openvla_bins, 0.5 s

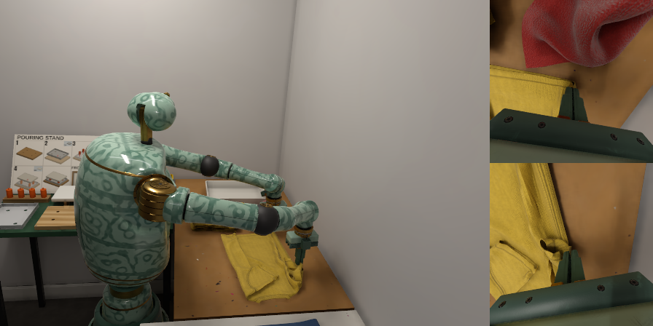R 205 370 1465, -7 94 34, 96 -3 27, 3. L 122 286 1709, -1 94 33, 98 -6 21, 1. Base. Camera 878, 7 -94 -34

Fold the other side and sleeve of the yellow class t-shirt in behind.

123 119 124 128 129 123 0 125 121 125 127 126 123 0 128 128 128
